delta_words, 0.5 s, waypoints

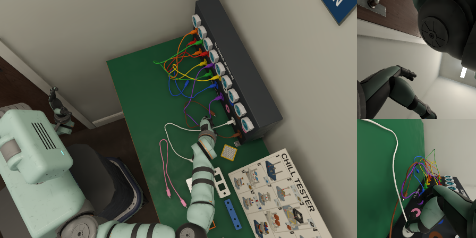R 142 991 292, 58 78 24, -37 -1 93, 14, tips 14 21 91, 14 59 91, 6 36 62. L -434 874 353, 68 -72 -13, 45 55 -70, 81, tips 13 10 103, 18 -89 104, 3 -90 105. Base. Camera 1875, 0 95 31, 100 0 0

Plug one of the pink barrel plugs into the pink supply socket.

R left 15 up 10 near 6 tipleft 1 open 1t500499500i500500500m499500499 L right 1 tipaway 0t500500500i500500500m500500500 B500500500
